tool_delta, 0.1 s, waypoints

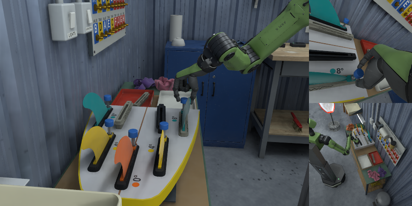R 108 329 882, -3 100 3, -77 -4 64, 16, tips 9 26 124, 20 69 126, 7 44 70, -10 41 63. Base. Camera 485, 0 36 93, 100 -1 0

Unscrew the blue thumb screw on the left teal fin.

R500500500499500499484t506510498i496490498m500500499r500500499 B500500501
